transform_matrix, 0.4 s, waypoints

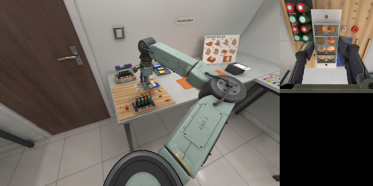R 740 7 117, 2 0 -100, 91 42 1, 55. Base. Head 4 44. Camera 238 6 517, 72 5 -70, 7 -100 0
matrix: -0.422 0.906 0.017 0.740 0.907 0.422 -0.002 0.007 -0.009 0.014 -1.000 0.117; gripper: 0.055
base: 0.000 0.000 0.000
head: 0.075 0.770

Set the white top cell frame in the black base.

matrix: -0.421 0.907 0.004 0.665 0.907 0.421 0.002 0.014 0.000 0.004 -1.000 0.132; gripper: 0.047
head: 0.072 0.770
